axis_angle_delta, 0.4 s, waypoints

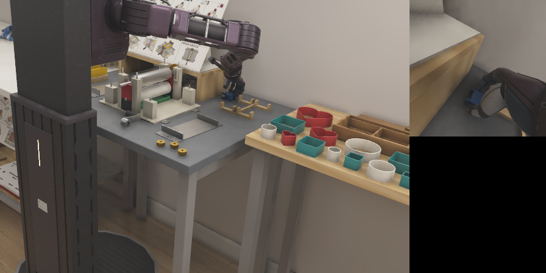R 573 -145 842, 0 30 -95, 100 1 0, 30, tips 12 17 105, 18 60 105, 3 60 105, -10 61 102, -23 62 92. Base. Camera -863 -1088 1415, 74 53 -40, 61 -79 8

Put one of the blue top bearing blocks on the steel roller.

position: 0.0 0.1 0.1; rotation: -0.08 -0.15 -0.99 0.5; gripper: 1.1; thumb: 0.1 0.4 -0.1; index: 0.0 -0.7 0.0; middle: 0.0 -0.5 0.0; ring: 0.0 -0.8 0.0; little: 0.0 -0.8 0.0
base: 0.0 0.0 0.0
